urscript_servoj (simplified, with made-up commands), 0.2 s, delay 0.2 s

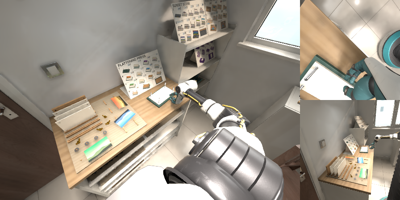R joints 0 57 78 65 -59 162, 442 -601 65, 88 9 -47, -47 -4 -88, 11, tips 16 34 124, 24 60 125, 6 60 125, -10 40 65, -22 40 57. Torso joints 424. Base. Head -40 46. Camera 54 -58 707, 53 -44 -72, -64 -77 0
servoj([0.0002, 0.9871, 1.3569, 1.1376, -1.0340, 2.8207])
rq_move(225)
set_thumb([0.016, 0.034, 0.124])
set_index([0.024, 0.060, 0.125])
set_middle([0.006, 0.060, 0.125])
set_ring([-0.010, 0.040, 0.065])
set_little([-0.022, 0.040, 0.057])
set_torso([0.424])
set_base([0.000, 0.000, 0.0000])
set_head([-0.6976, 0.8042])

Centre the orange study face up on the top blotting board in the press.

servoj([-0.0105, 1.0175, 1.3861, 1.1263, -1.0925, 2.7802])
rq_move(115)
set_thumb([0.015, 0.009, 0.124])
set_index([0.024, 0.082, 0.125])
set_middle([0.006, 0.085, 0.125])
set_ring([-0.010, 0.041, 0.066])
set_little([-0.021, 0.039, 0.060])
set_base([0.000, 0.000, 0.0001])
